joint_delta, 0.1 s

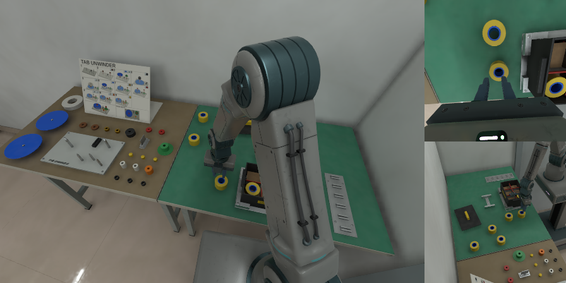R joints -33 31 -3 126 4 23 30, 404 202 891, 0 0 -100, -6 -100 0, 27. Torso joints 563. Base. Camera 0 163 1570, 64 11 -76, 17 -99 0

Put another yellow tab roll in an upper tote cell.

R496529504490504479503500
